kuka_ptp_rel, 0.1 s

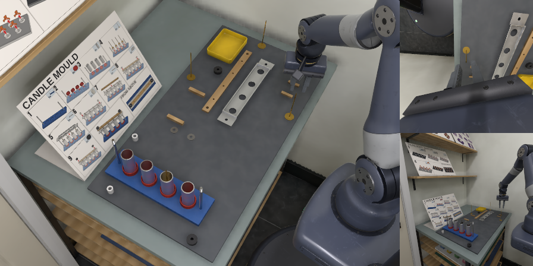R joints 32 29 102 0 49 29, 386 -205 161, 0 0 -100, 88 48 0, 24. Torso joints 588. Base. Camera 102 642 1166, 34 -44 -83, -79 -62 1

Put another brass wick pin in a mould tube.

PTP_REL {A1 -0.04, A2 0.42, A3 0.20, A4 0.00, A5 -0.62, A6 0.05}
